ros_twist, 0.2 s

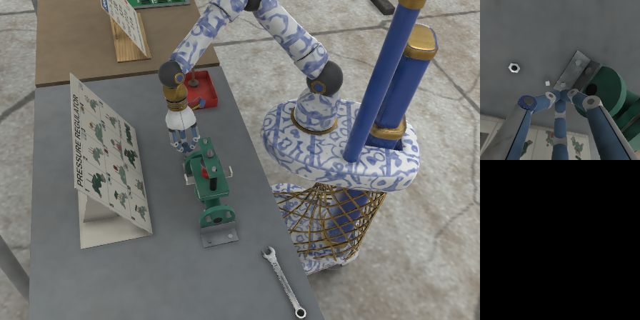R 452 220 70, -16 15 -97, -43 88 21, 0, tips 0 -7 147, 7 4 147, -6 4 147. Base. Camera 222 1095 1063, 4 -65 -76, -99 -14 7

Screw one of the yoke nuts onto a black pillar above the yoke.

twist: {linear: {x: -0.018, y: 0.017, z: -0.078}, angular: {x: 0.00, y: 0.00, z: 0.00}}
gripper: {position: 0.000}
thumb: {thumb_x: 0.000, thumb_y: 0.000, thumb_z: 0.000}
index: {index_x: 0.000, index_y: 0.000, index_z: 0.000}
middle: {middle_x: 0.000, middle_y: 0.000, middle_z: 0.000}
cmd_vel: {linear: {x: 0.000, y: 0.000}, angular: {z: 0.00}}
